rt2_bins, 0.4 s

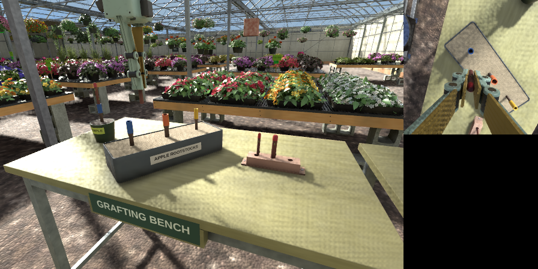R 868 65 1095, 1 -1 -100, 98 20 1, 11. Camera 335 -364 1173, 86 37 -36, 39 -92 -2

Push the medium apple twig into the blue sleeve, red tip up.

0 117 160 126 128 129 151 255
